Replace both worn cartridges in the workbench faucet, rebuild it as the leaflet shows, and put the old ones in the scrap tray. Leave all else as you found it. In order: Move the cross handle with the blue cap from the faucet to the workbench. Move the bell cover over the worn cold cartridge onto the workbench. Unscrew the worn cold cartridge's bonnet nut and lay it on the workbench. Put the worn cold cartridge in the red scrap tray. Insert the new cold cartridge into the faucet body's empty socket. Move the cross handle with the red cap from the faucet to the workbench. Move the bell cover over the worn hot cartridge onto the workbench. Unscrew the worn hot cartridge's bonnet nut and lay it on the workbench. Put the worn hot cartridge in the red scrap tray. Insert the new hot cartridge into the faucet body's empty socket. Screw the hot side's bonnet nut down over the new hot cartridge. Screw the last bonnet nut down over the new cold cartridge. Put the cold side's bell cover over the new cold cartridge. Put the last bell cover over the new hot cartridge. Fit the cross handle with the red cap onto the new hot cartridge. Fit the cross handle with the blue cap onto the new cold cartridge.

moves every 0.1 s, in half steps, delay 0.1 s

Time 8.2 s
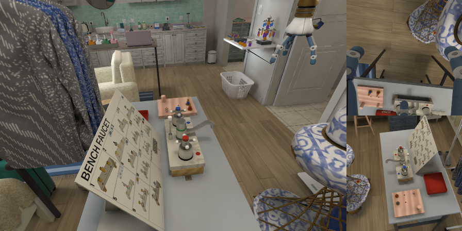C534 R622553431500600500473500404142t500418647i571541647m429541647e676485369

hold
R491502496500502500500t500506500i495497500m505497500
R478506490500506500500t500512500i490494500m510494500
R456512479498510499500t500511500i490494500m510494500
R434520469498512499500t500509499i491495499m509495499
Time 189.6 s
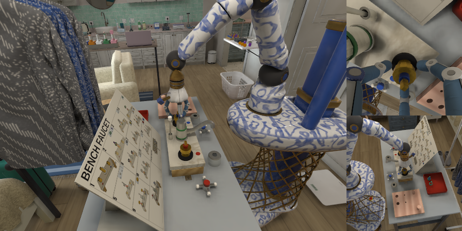C534 R504608408500600500470500595050t500467647i529517647m472517647e568495407

R502500501500394500500
R499500502500396500500
R498500499498394499500
R500500500498396499500
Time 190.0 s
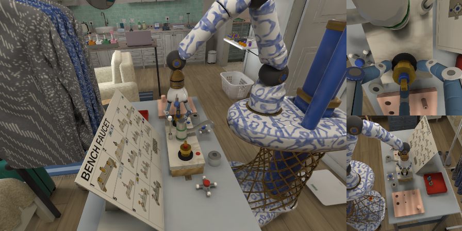C534 R504608407500600500411500545050t500467647i529517647m472517647e568494412

R500498500500396500500
R500498500499394502500
R500500500500394500500
R502500501500396500500
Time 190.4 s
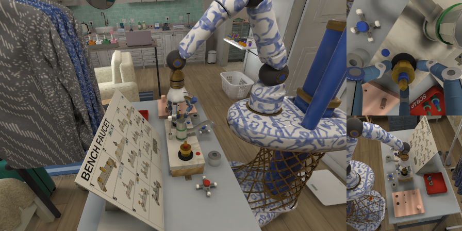C534 R504607407500600500406500467050t500467647i529517647m472517647e567494417

R500500500500394500500
R500500500500394500500
R500500500500396500500
R500500500500396500500
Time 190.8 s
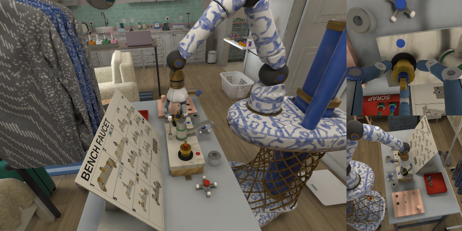C534 R504608407500600500459500409050t500467647i529517647m472517647e566494422

R502498501500396500500
R500498500500394500500
R500500500500394500500
R500500500498394499500e495502514
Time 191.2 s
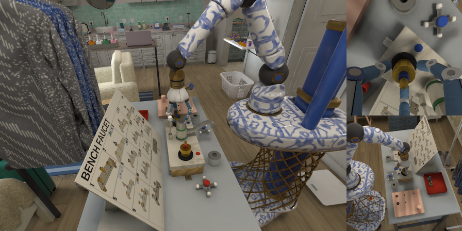C534 R504607407500600500537500407050t500467647i529517647m472517647e566494426

R500500500498396499500
R500500500500394500500
R500500500500394500500
R500500500500394500500
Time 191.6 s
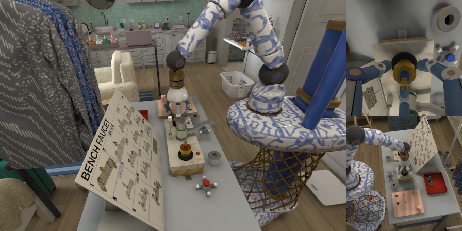C534 R504608407500600500588500452050t500467647i529517647m472517647e565495430

R500500500499402502500
R502500501500414500500e494510537
R503500500500422500500t500501500i499500500m501499500e486520558
R500500500500442500500t500505500i495497500m505497500e484524565
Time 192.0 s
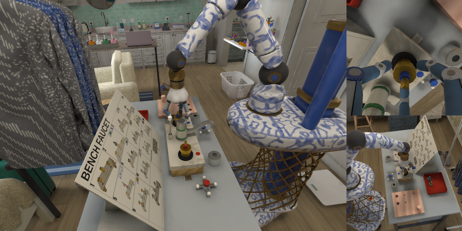C534 R504608407500600500595500532050t500467647i529517647m472517647e563496436

R499498502500472500500
R497498500500492500500t500505500m505497500
Rt500505500i495497500m504497500
Rt500503499i496497498m504497498
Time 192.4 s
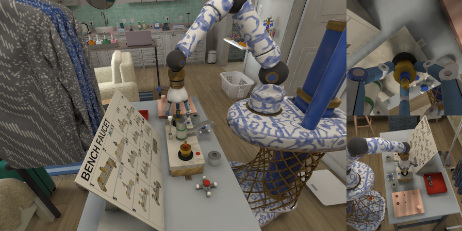C534 R504607408500600501586500550040t500472647i525514647m476514647e561500445

Rt500510496i485491493m515491493
Rt500517492i476486487m524486486
R500500500499526502500t500520491i474485485m527485484e497506515
R500500500499568502500t500521490i471484483m529484483
R500498500500596500500t500522489i469483481m529483481
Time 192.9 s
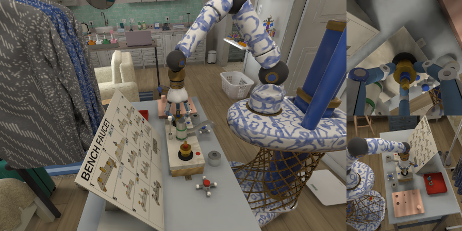C534 R504608407500600500590500543034t500476645i523513646m479512646e561500446

R501498498500604500500i469484481m530483481
R501500498500604500500m530484481
R500498500500604500500
R501498498500604500500
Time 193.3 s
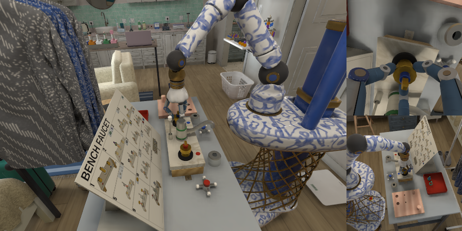C534 R504608408500600500595500470034t500476645i523512646m479511646e562498440

R501498498500604500500
R501498498500602500500
R501498498500604500500
R501498498500604500500
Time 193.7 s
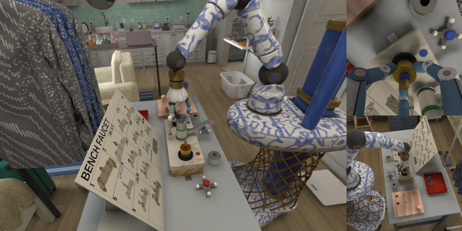C534 R503608408500600500546500411034t500475645i523512646m479511646e564496434

R501498498500604500500m530486482
R502498497500602500500
R502498497500602500500
R502498497500604500500
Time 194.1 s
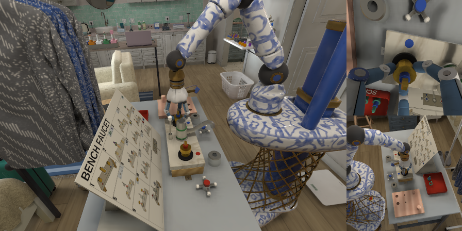C534 R503608408500600500469500405034t500475645i523512646m478511646e565495429

R501498496500604500500
R501500496500604500500t500523488m531487481
R501498496500602500500
R500498497500604500500
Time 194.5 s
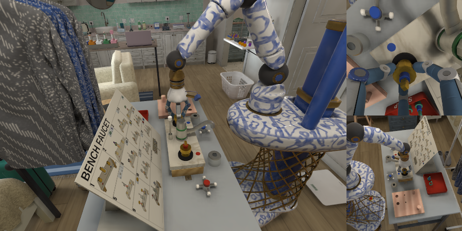C534 R504608408500600500411500455034t500475645i523512646m478511646e566494425

R500500497500604500500
R498498496500604500500
R498498496500604500500i469484481m533487481
R498500496500602500500
